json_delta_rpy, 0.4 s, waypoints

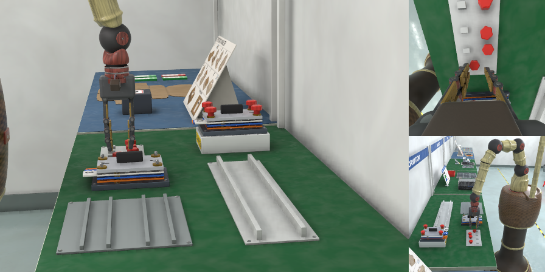R 457 230 861, 0 -1 -100, 100 -2 0, 40. Base. Camera 469 -1563 1277, 12 97 -22, 99 -12 -2

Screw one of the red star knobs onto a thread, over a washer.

{"arm": {"position": {"x": -7.6, "y": 9.9, "z": -0.3}, "rotation": {"roll": -0.2, "pitch": -0.4, "yaw": 1.7}}, "base": {"forward": 0.1, "left": 0.0, "turn_left": 0.0}}
